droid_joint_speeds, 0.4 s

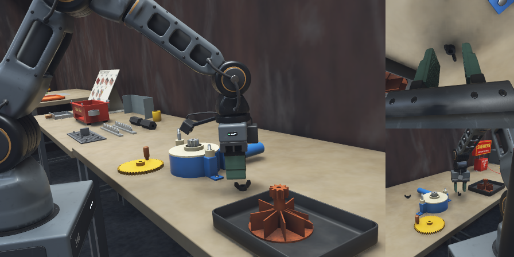R joints 2 26 104 0 50 14, 510 -18 45, 0 0 -100, 27 96 0, 36. Torso joints 413. Base. Camera 353 -709 279, 10 98 -20, 99 -12 -8

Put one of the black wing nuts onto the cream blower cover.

[0.01, 0.16, -0.04, 0.00, -0.12, -0.03, 0.61, 0.000, 0.000, 0.000, 0.000]
